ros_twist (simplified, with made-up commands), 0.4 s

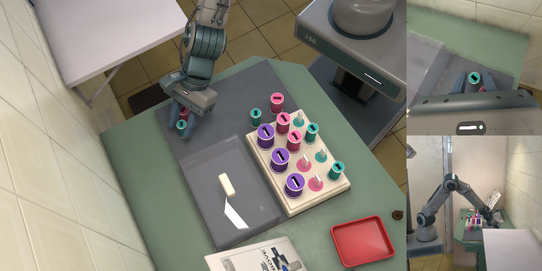R 618 -105 65, 58 6 -81, 11 -99 0, 35. Camera 781 285 874, -20 -37 -91, -70 70 -13

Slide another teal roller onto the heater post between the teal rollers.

twist: {linear: {x: 0.000, y: 0.000, z: 0.002}, angular: {x: 0.00, y: 0.00, z: 0.00}}
gripper: {position: 0.000}
